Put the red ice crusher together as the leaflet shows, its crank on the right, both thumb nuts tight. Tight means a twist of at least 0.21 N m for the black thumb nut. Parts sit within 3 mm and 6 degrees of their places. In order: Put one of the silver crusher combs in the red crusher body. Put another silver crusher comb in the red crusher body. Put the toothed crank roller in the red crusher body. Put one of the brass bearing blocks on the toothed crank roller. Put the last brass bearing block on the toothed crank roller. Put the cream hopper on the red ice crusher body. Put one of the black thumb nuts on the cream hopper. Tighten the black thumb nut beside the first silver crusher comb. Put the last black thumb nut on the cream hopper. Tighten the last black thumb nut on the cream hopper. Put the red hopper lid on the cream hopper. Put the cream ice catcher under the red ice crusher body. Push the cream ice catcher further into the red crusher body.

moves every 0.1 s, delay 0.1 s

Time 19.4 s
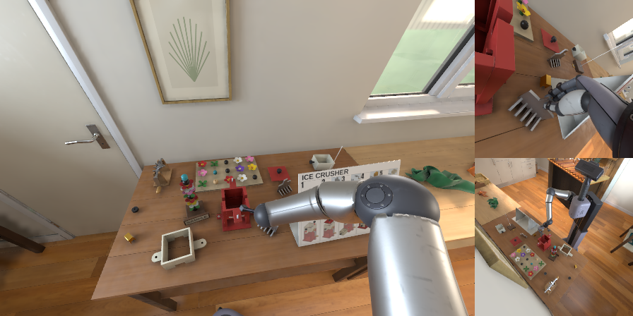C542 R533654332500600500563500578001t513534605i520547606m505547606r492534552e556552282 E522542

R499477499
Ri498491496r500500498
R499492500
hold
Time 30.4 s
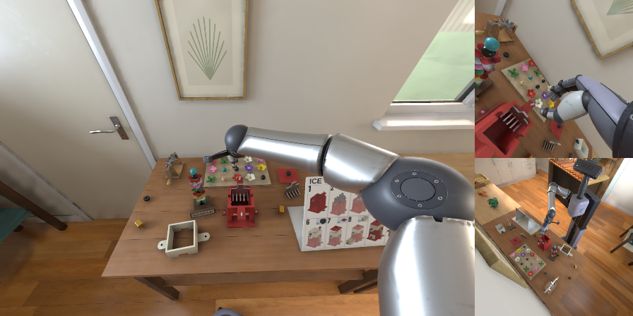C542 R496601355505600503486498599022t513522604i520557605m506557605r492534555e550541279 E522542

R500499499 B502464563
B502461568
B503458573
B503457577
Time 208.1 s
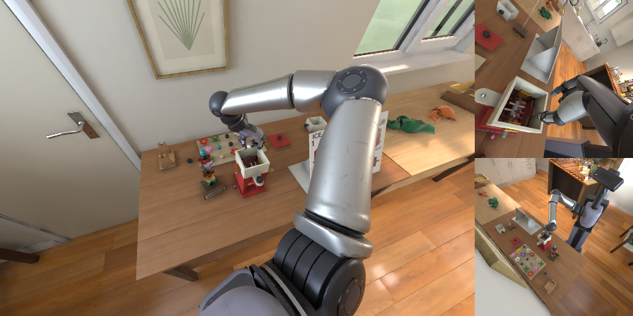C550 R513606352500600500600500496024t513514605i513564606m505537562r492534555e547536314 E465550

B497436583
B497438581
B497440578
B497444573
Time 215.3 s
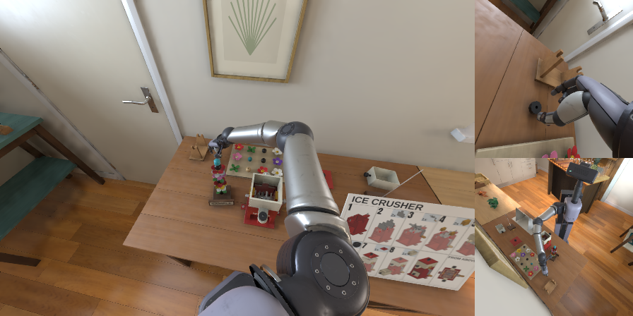C550 R472656386500600500423500564027t512512605i513567606m505537562r492534555e536573327 E465550

R501508500
R501518501500501501500
R502525501
R501526500
R500522499500500500500
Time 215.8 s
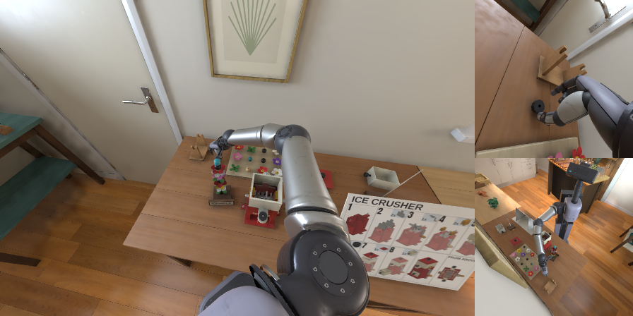C550 R472661386500600500424500565027t512512605i513567606m505537562r492534555e534578327 E465550

R500517499
hold
R500504499
hold
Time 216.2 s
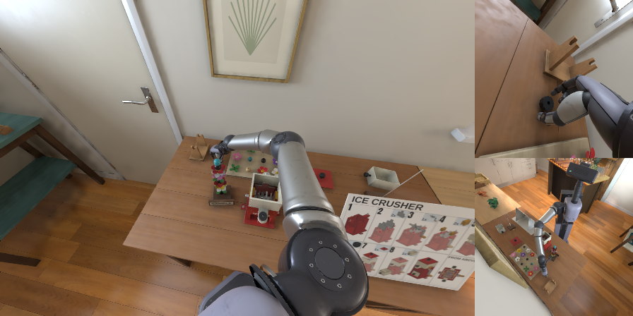C550 R472667386500600500424500565027t512512605i513567606m505537562r492534555e533582327 E465550

hold
hold
Rt500505500i500496500
Ri500495500
Rt500506500i500495500
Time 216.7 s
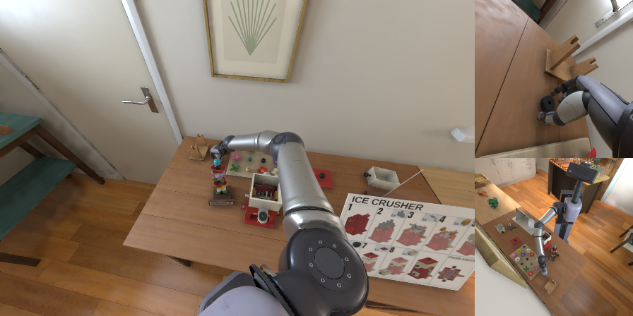C550 R472667386500600500424500565022t512515605i513564606m505537562r492534555e533582327 E465550

Rt500506500i500494500
Rt500505500i500494500
Rt500505500i500494500
Rt500506500i500494500
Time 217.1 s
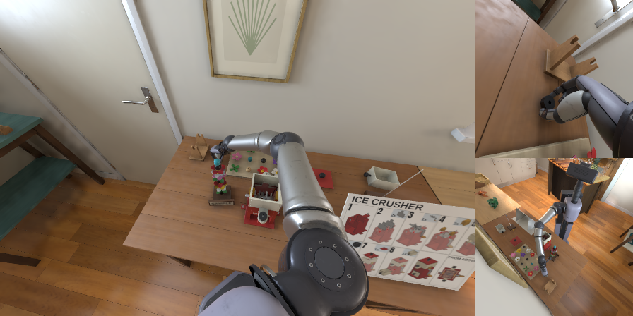C550 R472667386500600500424500565013t513521605i513558606m505537562r492534555e533582327 E465550

hold
Rt500504499i500495499
Rt501508497i501491497m500500498r500500498
R500497499t501509497i501490497m500500497
R500488499t501511497i501489497r500500497
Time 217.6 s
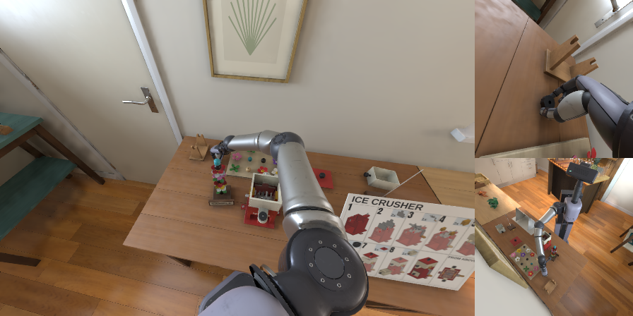C550 R472667386500600500424500565012t513521605i513556605m505537561r492534554e533582327 E465550

R500476499m500500497
R499463499m500500497r500500498
R499454498r500500498e513472500
R500449498e517472498
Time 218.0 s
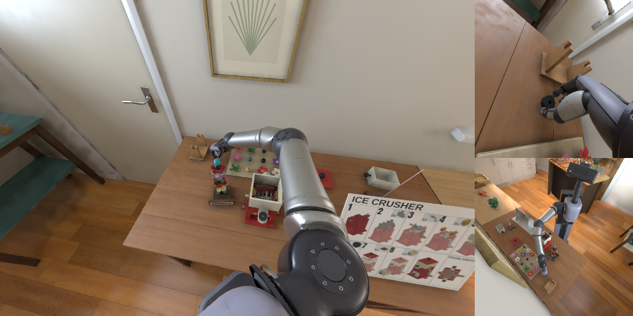C550 R472659386500600500424500565012t513522605i512556605m505537558r492534552e535575327 E465550

R500447498m500500498r500500498e517474497
R500447499e515472495
R499447499m500500498r500500498e512474495
R500447499m500500498r500501498e512475494
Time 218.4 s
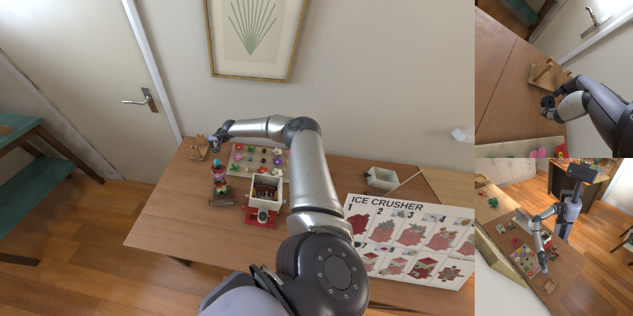C550 R472641386500600500424500565012t513522605i512556605m505537555r492534550e540566326 E465550

R499447498e511478494
R500447498e511481494
R500448498t500511498m500501499r500501499
R500452499
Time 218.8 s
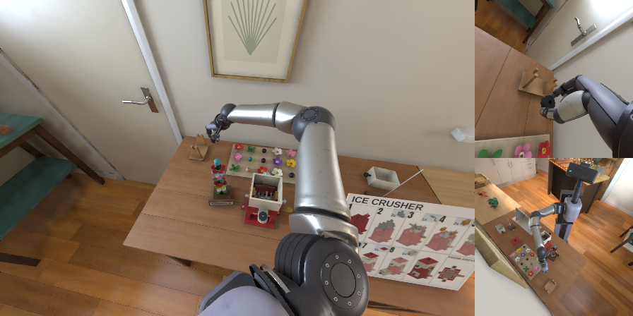C550 R472623386500600500424500565012t513522605i512556605m505537554r492535548e544559324 E465550

R499460499
R499473499
hold
hold
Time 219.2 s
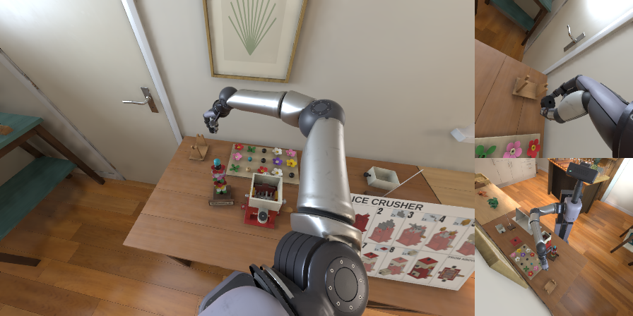C550 R472613386500600500424500565012t512522605i512556605m505538553r492535547e545555323 E465550

hold
hold
B498498499
B493492496
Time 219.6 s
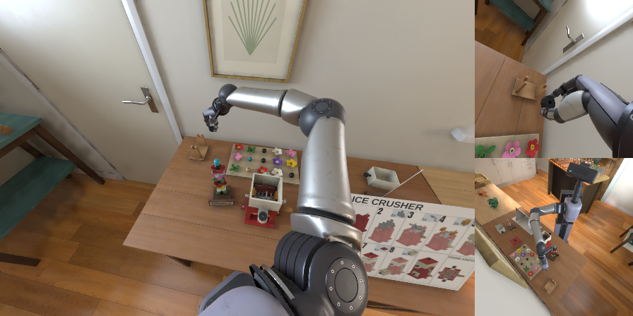C550 R472613386500600500424500565012t512522605i512556605m505538553r492535547e545555323 E465550

B484482491
B475472486
B468464483
B462458480
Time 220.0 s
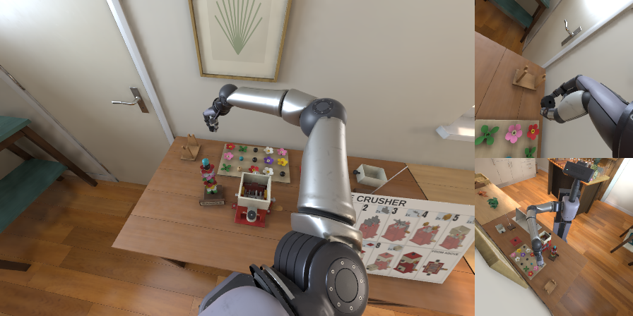C550 R473613386500600500424500565012t512522605i512556605m505538553r492535547e546555323 E465550

B457453477
B455450475
B455450475
B456451476
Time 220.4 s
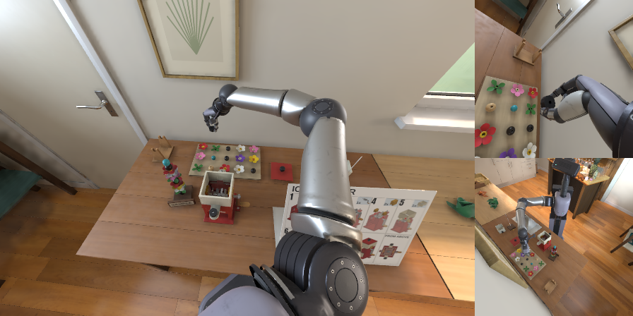C550 R472613386500600500424500565012t512522605i512556605m505538553r492535547e545555323 E465550

B458455477
B463460480
B470467483
B478475487
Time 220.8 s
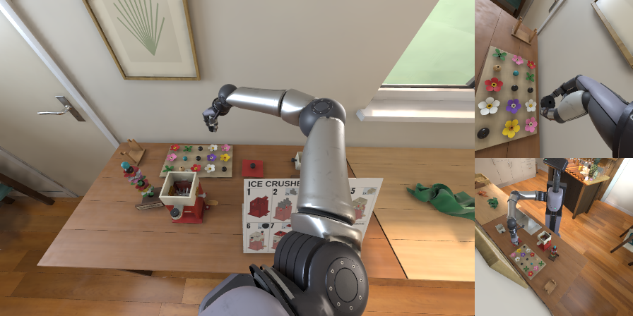C550 R472613386499600500424500565012t512522605i512556605m505538553r492535547e541555324 E465550

B486484492
hold
hold
hold
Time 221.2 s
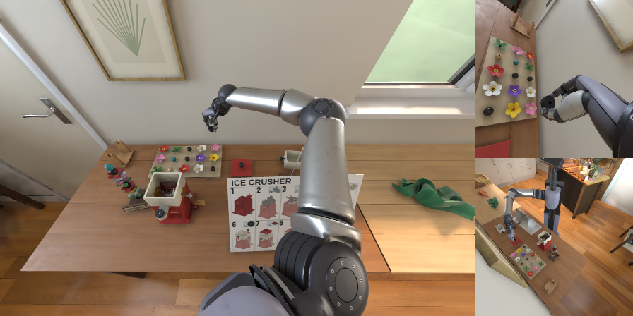C550 R472613386500600500424500565012t512522605i512556605m505538553r492535547e544555323 E465550

hold
hold
hold
hold
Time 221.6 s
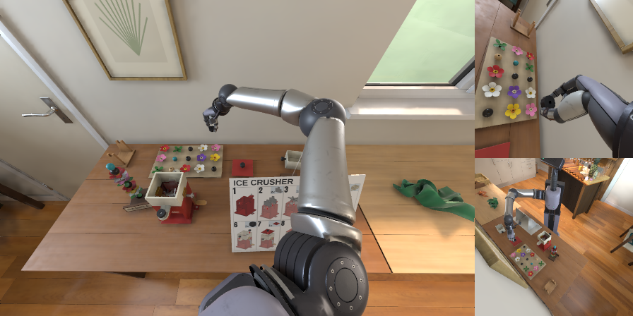C550 R472613386500600500424500565012t512522605i512556605m505538553r492535547e545555323 E465550

hold
R493500492500495500500
R488502485500490500500
R480504475500484500500
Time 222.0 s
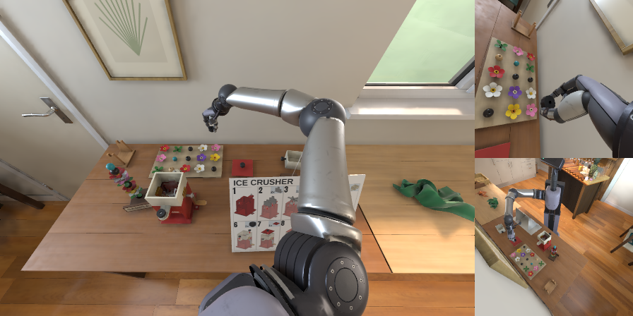C550 R471613385500600500421500562012t512522605i512556605m505538553r492535547e545555323 E465550

R474505469500479500500
R470506464500476500500
R468507462500475500500
R468507462500475500500
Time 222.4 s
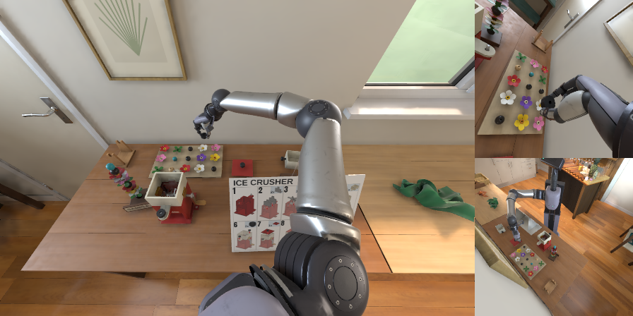C550 R461616373500600500407500537012t512522605i512556605m505538553r492535547e543557324 E465550

R468507462499475500500
R468507462499474500500
R468508462499474500500e482512505
R468507462500474500500e480513505
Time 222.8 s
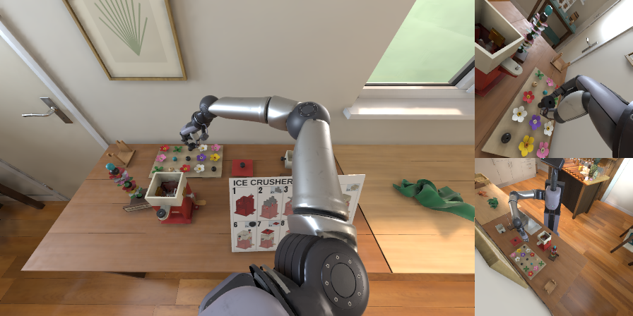C550 R452618362501600499401501512012t512522605i512556605m505538553r492535547e537559325 E465550

R469507462500475500500
R469507462500475500500
R470508464500476500500
R475513469500479500500
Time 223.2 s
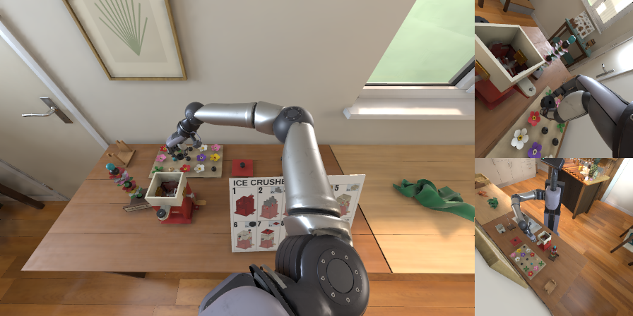C550 R441621350501600500401501483012t512522605i512556605m505538553r492535547e530563327 E465550

R481517476500484500500
R489514486
R495508493
R498502497500499500500
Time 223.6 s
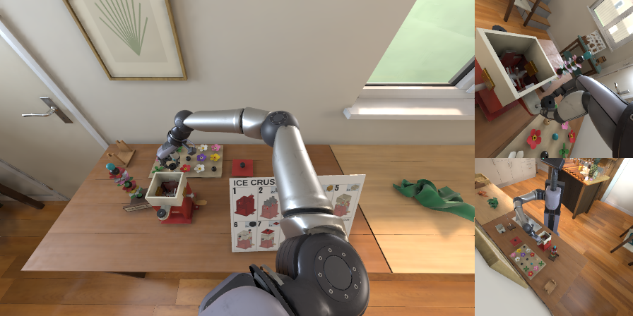C550 R437626345501600500405501470012t512522605i512556605m505538553r492535547e525566327 E465550

hold
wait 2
R500500499
R502501499
R502503499501500501500
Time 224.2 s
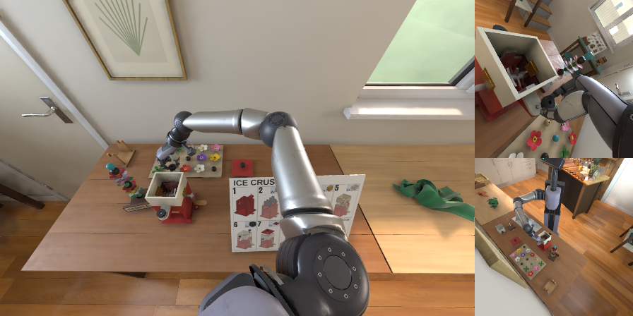C550 R437626345501600499405501470012t512522605i512556605m505538553r492535547e524566327 E465550

R502505499
R501506499
R500507499
R500507499
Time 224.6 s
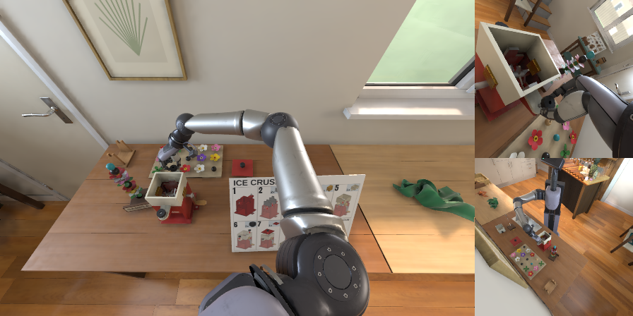C550 R437628345500600500405500469012t512522605i512556605m505538553r492535547e525567327 E465550

R499507499
R500507498
R500505498
hold
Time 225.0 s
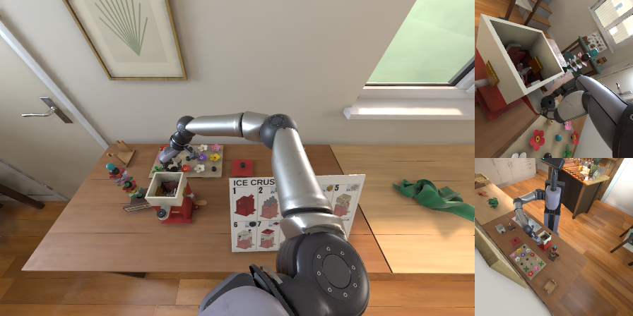C550 R437630345500600500405500470012t512522605i512557605m505538553r492535547e525568327 E465550

hold
Rt502510498i502490498r500501499
R500500499t501504499i501496499
Rt500499500i500501500r500499500
Rt500498500i500502500r500499501
Rt500497500i500502500
Rt500496500i500503500
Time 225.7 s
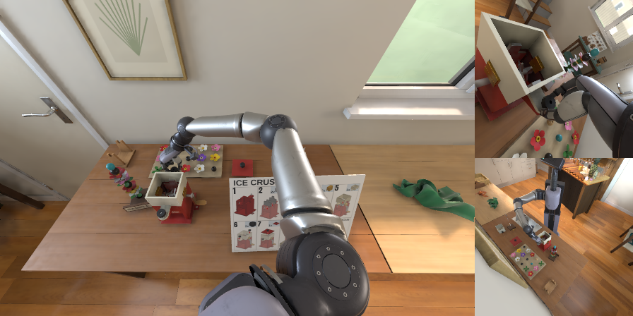C550 R437631345500600500405500469015t512520605i512559606m505538553r492535547e525568327 E465550

Rt500493500i500506500m500499503r500499503
Rt501495500i500504500m500500505r500499505
Rm500500505r500499505
Rm500500505r500500505
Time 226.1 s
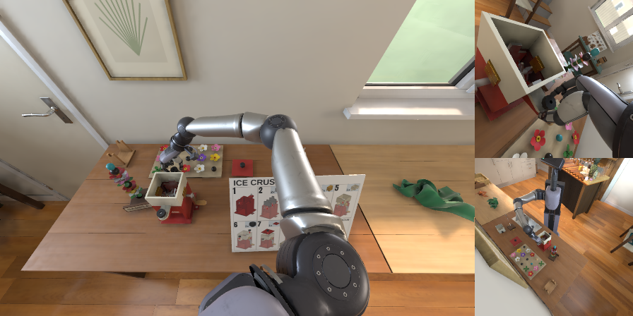C550 R437631345500600500405500469023t512515605i512564606m505537557r492534552e525568327 E465550

Rm500499504r500500503
R500499499500502500500m500499504r500500502
R501499498500504500500r500500501
R502499498500506500500
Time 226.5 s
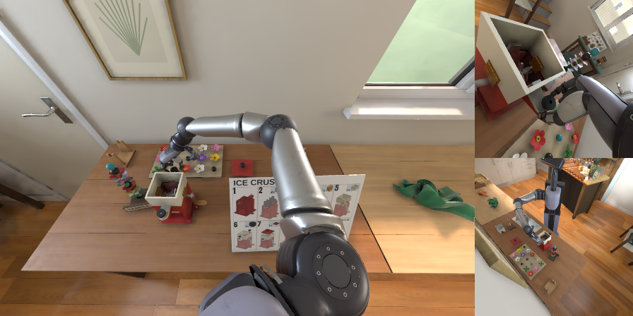C550 R437631345500600500404500471023t512515605i512564606m505536562r492534555e525568327 E465550

R502498499500507500500
R502498499500507500500
R502498499500507500500
R503499499500507500500
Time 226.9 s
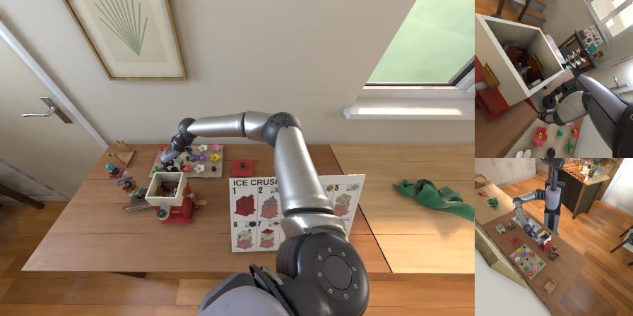C550 R438630345500600500402500479023t512514605i512564606m505536562r492534555e527566327 E465550

R503499498500507500500
R503498499500508500500e506497500
R502498499500508500500
R503499502
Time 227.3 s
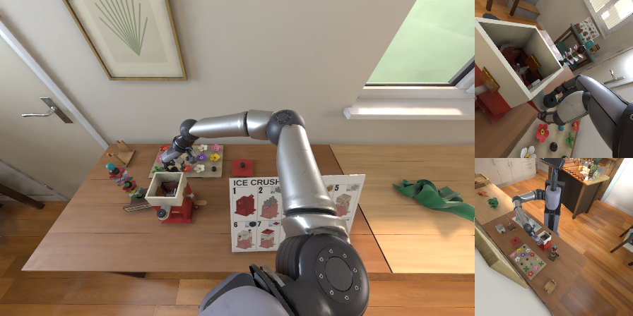C550 R439630345500600500401500488024t512514605i513566606m505536562r492534555e529565327 E465550

R505499506i500497499
R507499509
R509499510i500495499
R512499508t500501500i500493499
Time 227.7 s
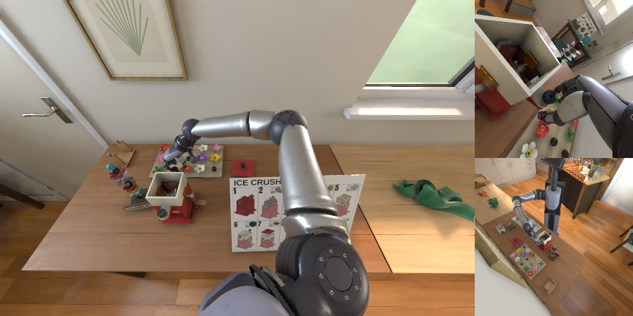C550 R441630347500600500401500490025t512514605i512569605m505536562r492534555e530565327 E465550

R514499505i500491499
R515499500i501489499
R515499495i502488500
R513499490
